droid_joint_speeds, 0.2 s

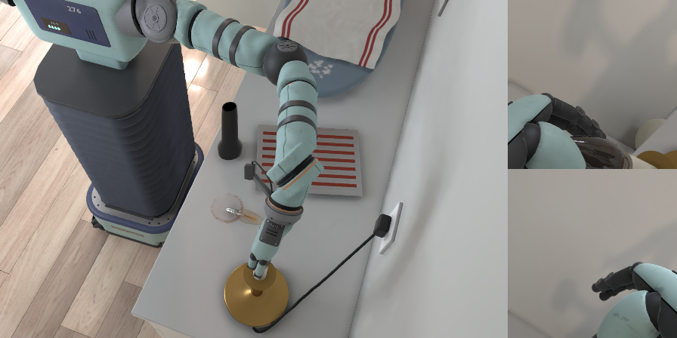R joints -39 116 69 144 -151 33 -2, 370 -116 461, 29 96 -2, 94 -29 -19, 81, tips 13 -10 103, 18 89 104, 3 90 105. L joints 47 94 -29 68 124 -81 8, 490 587 294, -1 0 -100, -100 6 1, 24, tips 12 -20 104, 20 -56 105, 6 -57 105. Torso joints 303. Camera 766 620 1145, -46 -10 -88, -29 96 4

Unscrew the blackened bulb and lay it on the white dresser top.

[0.00, 0.00, 0.00, -0.01, 0.00, -0.01, 0.00, 0.00, 0.000, 0.000, 0.000, 0.000, 0.000, 0.000, 0.000, 0.000, 0.000, 0.23, 0.25, -0.47, 0.80, -1.33, 0.08, 2.85, 0.88, 0.000, 0.000, 0.000, 0.000, 0.000, 0.000, 0.000, 0.000, 0.000, 0.000]
